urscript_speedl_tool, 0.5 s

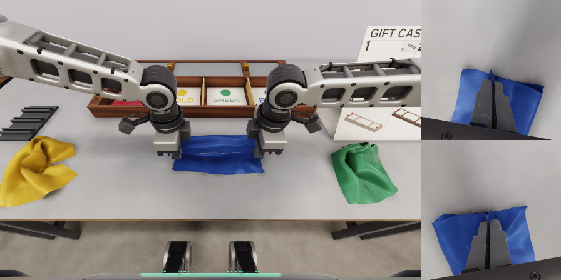R 131 382 254, 0 100 0, 0 0 -100, 2. L -91 382 251, 0 100 0, 0 0 100, 2. Base. Head 0 52. Camera 412, 0 79 61, 100 0 0

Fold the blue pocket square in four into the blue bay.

speedl(in_tool([0.000, -0.007, 0.031, 0.00, 0.00, 0.02]), a=5) # right
rq_move(216) # right
speedl(in_tool([0.000, 0.007, 0.029, 0.00, 0.00, 0.00]), a=5) # left
rq_move(227) # left
set_base([0.000, 0.000, 0.000])
set_head([0.00, 0.00])
